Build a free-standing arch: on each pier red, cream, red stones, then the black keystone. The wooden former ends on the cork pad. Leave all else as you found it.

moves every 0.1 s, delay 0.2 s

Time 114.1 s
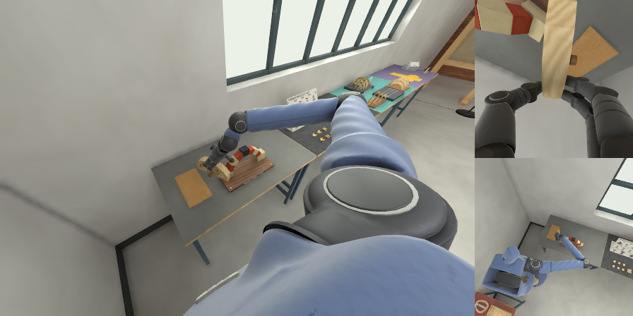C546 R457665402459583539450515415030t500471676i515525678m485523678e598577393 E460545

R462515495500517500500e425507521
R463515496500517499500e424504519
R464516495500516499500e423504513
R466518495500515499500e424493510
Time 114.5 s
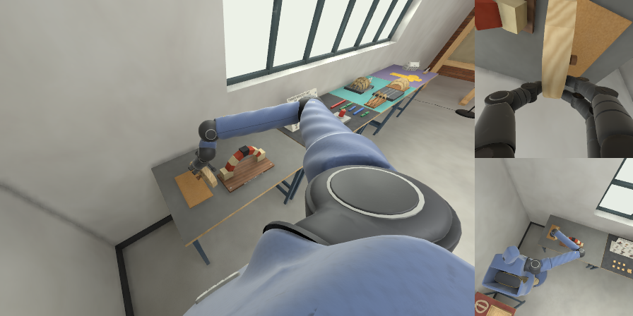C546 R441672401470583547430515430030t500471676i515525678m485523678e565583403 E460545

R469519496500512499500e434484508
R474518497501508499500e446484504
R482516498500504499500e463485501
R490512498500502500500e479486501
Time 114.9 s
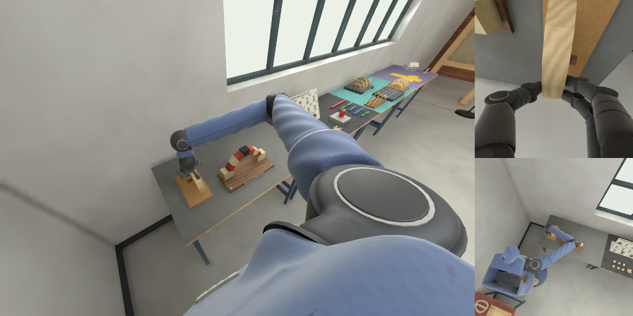C546 R428682400479583552419515444030t500471676i515525678m485523678e536578406 E460545

R496506498e490489501
R499501498e496493500
R500498498e500496500
R500498498
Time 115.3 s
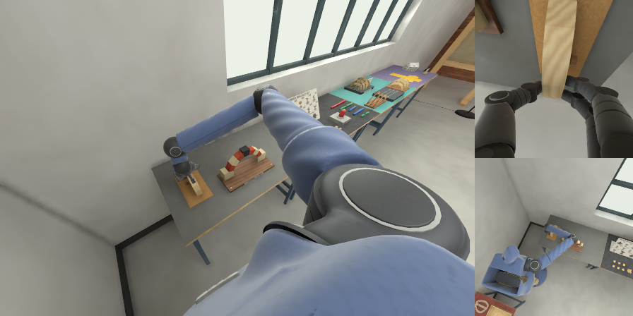C546 R425686401480583553418515445030t500471676i515525678m485523678e528573407 E460545

hold
hold
R500498498
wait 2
R501498497
hold
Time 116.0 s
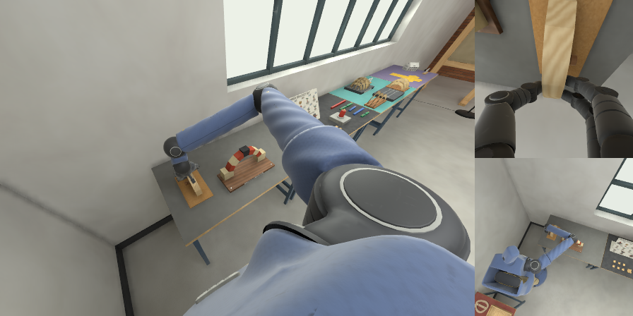C546 R425686401480583553418515445030t500471676i515525678m485523678e528573407 E460545

hold
R500500498499499501500
R501503498497499502500
R502504499496498504500
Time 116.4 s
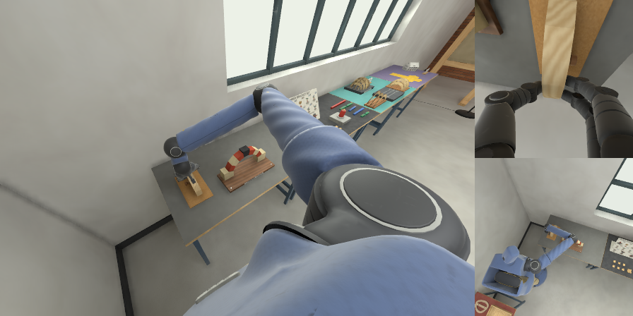C546 R425686400480583552418515445030t500471676i515525678m485523678e530573407 E460545

R501504499496498505500
R501505499497498504500
R500506498t500519494m500482493
R499505498
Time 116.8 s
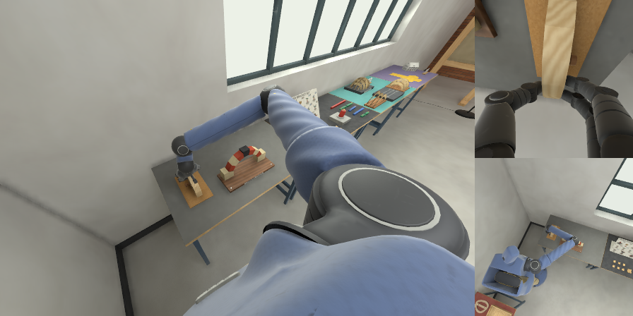C546 R425690400474584547419507442030t500471676i515525678m485523678e539576407 E460545

R499503498
R500501498
hold
hold
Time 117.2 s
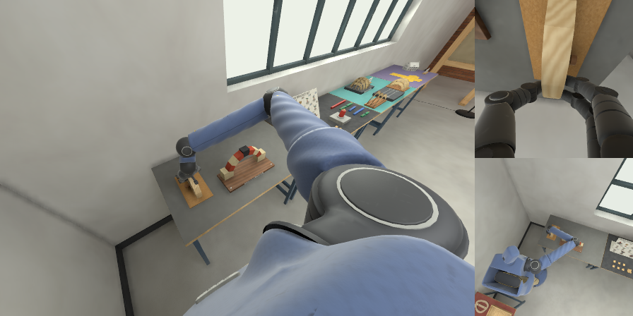C546 R425692400473584546419506442030t500471676i515524678m485523677e540577407 E460545

R500501498t500510497i500492497m500491497
R500502498t500499500i500499500m500499500
Rt500499500i500502500m500502500
R500500498t500498500i500503500m500503500
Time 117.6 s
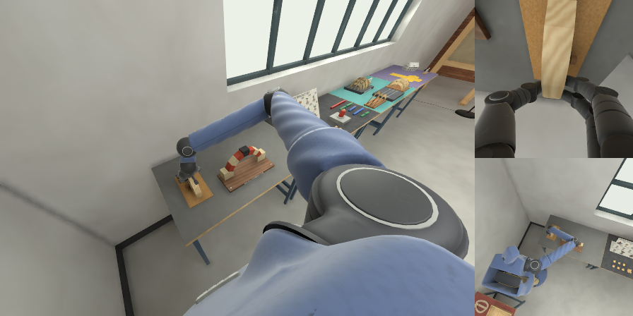C546 R425692400473584546419506442031t500470676i515524678m485523677e540577407 E460545

R501493497t500497500i500504500m500504500
R502485495t500492500i500510500m500511500
R504476492t500484500i500517500m500518500
R505469489t500478500i500524500m500525500e502483503
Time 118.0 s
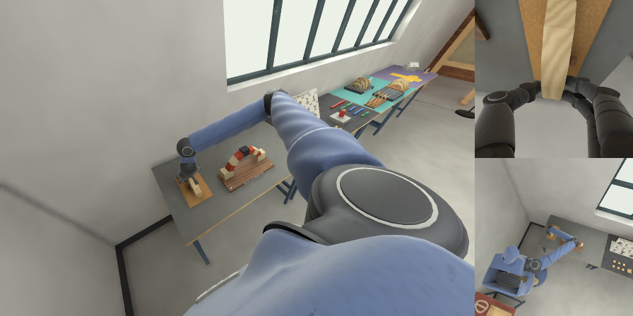C546 R425691400473584546419506441038t500467676i515528678m485527678e540576407 E460545

R507462484t500482500i500521500m500521500e501478504
R509456480m500514500e500476504
R511455478e498475503
R511456478e496472503
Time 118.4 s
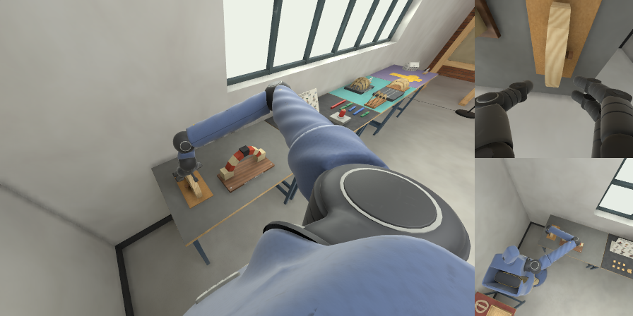C546 R428677395472584546419506441084t500445676i515552678m485551678e540567408 E460545

R509461479e490463502
R507468482e488453501
R505477486e488456499
R504483490e492463498
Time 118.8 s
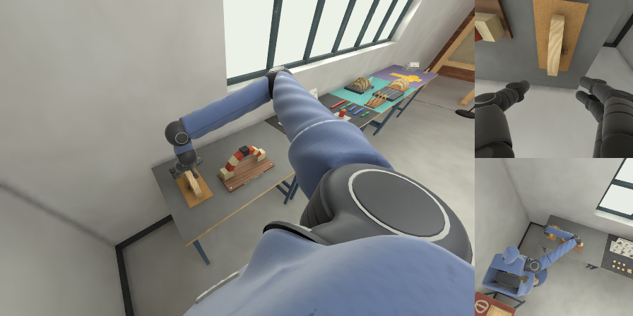C546 R432659386472584546419505441089t500443676i515555678m485555678e536550409 E460545

R503493493e498482498
hold
hold
hold
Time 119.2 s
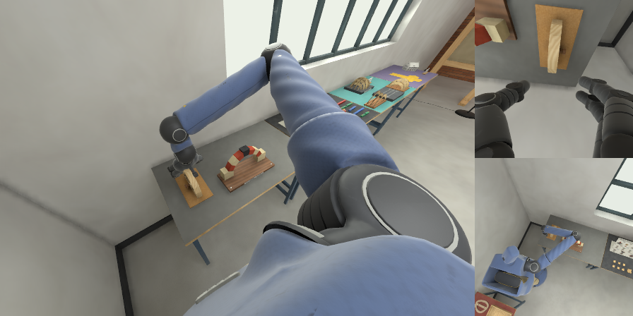C546 R434652383473584546419506441089t500443676i515555678m485555678e533539408 E460545

hold
hold
R499498497
R499498497
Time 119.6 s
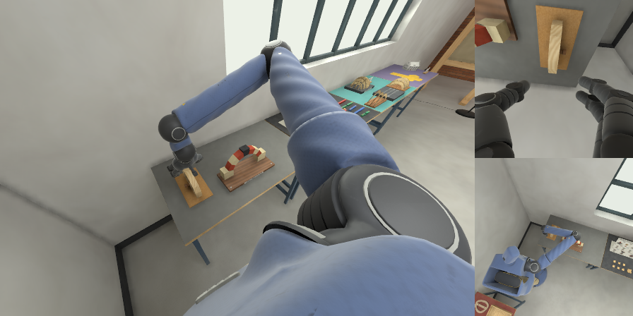C546 R434652383473584546419506441089t500443676i515555678m485555678e532538408 E460545

hold
hold
hold
hold
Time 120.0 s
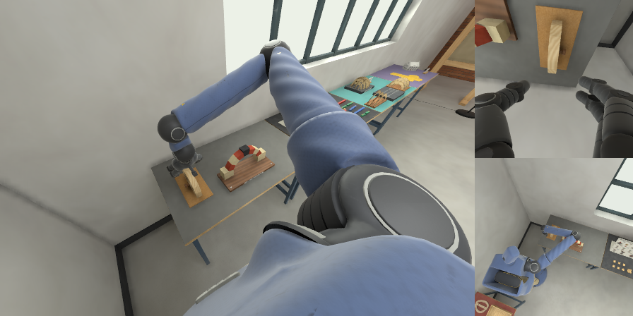C546 R434652383473584546419506442089t500443676i515555678m485555678e532538408 E460545

hold
hold
hold
hold
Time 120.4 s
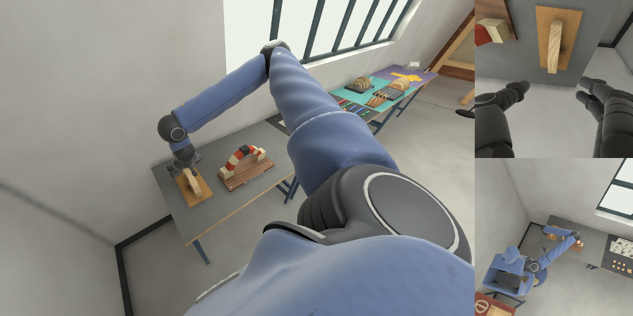C546 R434652383473584546419506442089t500443676i515555678m485555678e532538408 E460545

hold
hold
hold
hold
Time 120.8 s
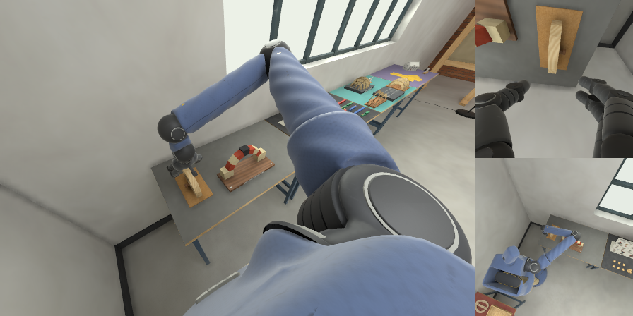C546 R434652383473584546419506442089t500443676i515555678m485555678e532538408 E460545

done
